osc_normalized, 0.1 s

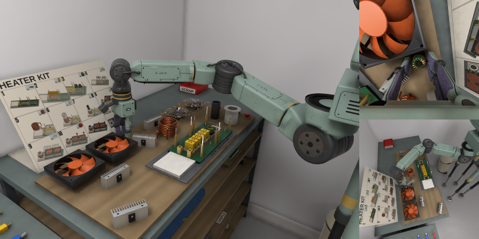R 841 128 41, 0 0 -100, 96 -29 0, 39. Base. Camera 203 724 514, 50 -75 -42, -82 -57 4

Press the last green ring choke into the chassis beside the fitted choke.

[0.000, 0.000, 0.000, 0.000, 0.000, 0.000, 0.65, 0.000, 0.000, 0.000]
